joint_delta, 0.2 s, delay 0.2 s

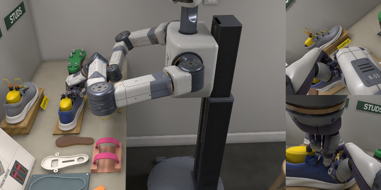R joints 66 36 -92 119 -8 -75 124, 579 -37 90, 56 41 -72, 83 -33 46, 0, tips 19 37 106, 23 52 108, 6 45 63, -10 43 56, -22 42 51. L joints 86 21 -92 106 40 -82 88, 571 -17 111, 14 -3 -99, -99 4 -14, 3, tips 15 -34 124, 16 -60 125, 7 -44 74, -10 -40 66, -21 -39 60. Torso joints 628. Base. Camera 272 1180 870, -2 -84 -54, -100 3 -1

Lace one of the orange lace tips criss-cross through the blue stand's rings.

R501498500501501497499501t503510494i498491494m500500500r500500500l501499500 L500499500498500501499497t499493500i501507500m500500500r500500500l500500499
